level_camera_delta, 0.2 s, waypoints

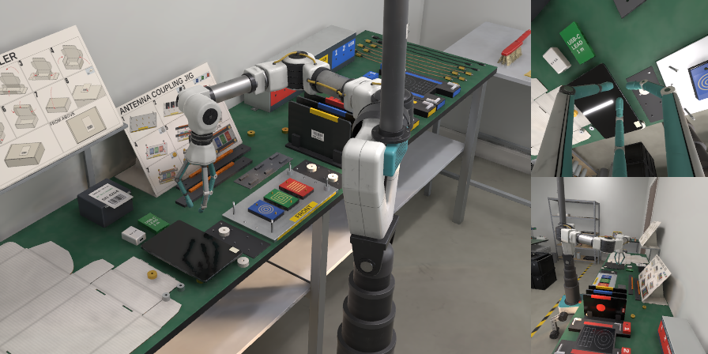R -197 1279 1797, -9 99 -9, 99 7 -15, 29, tips 0 -21 199, 18 10 199, -18 11 200. Base. Camera 1368, 0 55 84, 100 0 0

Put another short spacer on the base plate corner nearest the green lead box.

R497501486500500500499t500500500i498499499m500500500 B500499500
